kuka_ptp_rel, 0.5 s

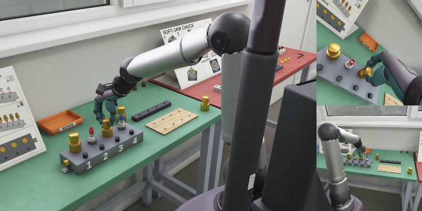R joints -34 13 -16 105 7 26 -4, 525 182 96, -1 0 -100, 95 32 -1, 19, tips 9 30 124, 25 63 125, 7 65 125, -10 43 56, -22 41 51. Torso joints 470. Base. Camera -397 541 644, 77 -47 -44, -51 -86 2

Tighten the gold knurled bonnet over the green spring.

PTP_REL {A1 -8.92, A2 0.73, A3 -7.84, A4 -0.05, A5 -7.12, A6 0.94, A7 13.65}
GRIP(4.0)
SET_thumb({thumb_x 3.6, thumb_y -0.3, thumb_z -1.2})
